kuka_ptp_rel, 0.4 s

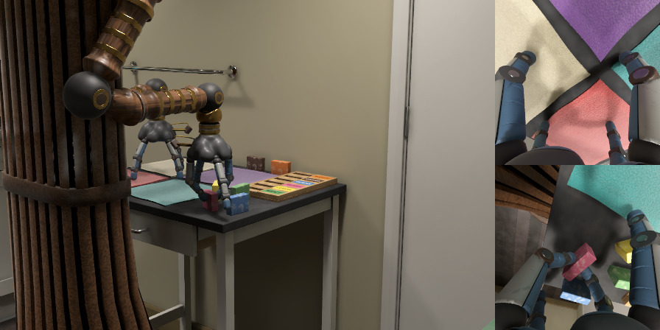R joints 6 -42 -9 132 -6 -91 26, 230 -192 862, 0 0 -100, 91 -41 0, 16, tips 0 -18 177, 122 0 174, 0 18 177, -122 0 174. L joints 6 -14 -3 113 -1 -100 87, 428 253 843, 0 0 -100, 0 -100 0, 195, tips 0 110 179, 110 0 179, 0 -110 179, -110 0 179. Torso joints 565. Base. Camera -1085 -1470 1327, 74 64 -20, 65 -76 0

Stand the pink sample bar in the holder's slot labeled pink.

R: PTP_REL {A1 -0.17, A2 -0.04, A3 -0.20, A4 2.88, A5 -0.16, A6 -2.87, A7 -0.48}
R: GRIP(1.6)
R: SET_index({index_x -1.2, index_y 0.0, index_z 0.6})
R: SET_ring({ring_x 1.2, ring_y 0.0, ring_z 0.6})
